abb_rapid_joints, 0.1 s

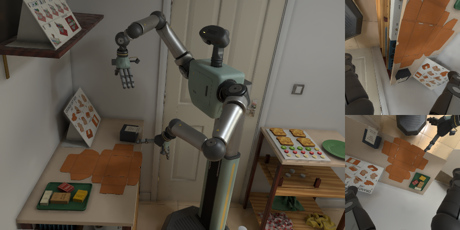R joints 150 23 -134 94 -74 52 57, 524 -199 1386, 0 0 -100, 0 100 0, 126, tips 0 -102 125, 23 102 129, 0 102 129, -23 102 129. L joints 63 39 -91 127 -46 -37 -48, 402 -23 1023, 27 -53 -81, 86 -26 45, 126, tips 0 102 125, 23 -102 129, 0 -102 129, -23 -102 129. Torso joints 903. Base. Camera 1047 1286 1972, -45 -78 -44, -88 46 8
T_ROB_R: MoveAbsJ [149.7,22.8,-133.7,94.4,-74.4,51.6,57.2], vmax, fine, tool0;
T_ROB_R: g_MoveTo 126.1;
T_ROB_R: Set_thumb [0.0,-102.0,125.3];
T_ROB_R: Set_index [23.0,102.0,129.0];
T_ROB_R: Set_middle [0.0,102.0,129.0];
T_ROB_R: Set_ring [-23.0,102.0,129.0];
T_ROB_L: MoveAbsJ [63.0,39.3,-91.0,127.5,-46.5,-36.6,-47.8], vmax, fine, tool0;
T_ROB_L: g_MoveTo 126.1;
T_ROB_L: Set_thumb [0.0,102.4,125.1];
T_ROB_L: Set_index [23.0,-102.3,128.8];
T_ROB_L: Set_middle [0.0,-102.3,128.8];
T_ROB_L: Set_ring [-23.0,-102.3,128.8];
Set_torso [903.2];
Set_base [0.0,0.0,0.0];

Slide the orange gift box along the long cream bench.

T_ROB_R: MoveAbsJ [149.6,22.9,-133.6,94.6,-74.3,51.5,57.4], vmax, fine, tool0;
T_ROB_R: Set_thumb [0.0,-101.8,125.5];
T_ROB_R: Set_index [23.0,101.4,129.2];
T_ROB_R: Set_middle [0.0,101.4,129.2];
T_ROB_R: Set_ring [-23.0,101.4,129.2];
T_ROB_L: MoveAbsJ [67.3,33.5,-99.0,126.9,-45.7,-41.9,-43.3], vmax, fine, tool0;
T_ROB_L: Set_thumb [0.0,102.7,124.8];
T_ROB_L: Set_index [23.0,-102.5,128.5];
T_ROB_L: Set_middle [0.0,-102.5,128.5];
T_ROB_L: Set_ring [-23.0,-102.5,128.5];
Set_torso [904.3];
Set_base [0.1,0.1,0.0];
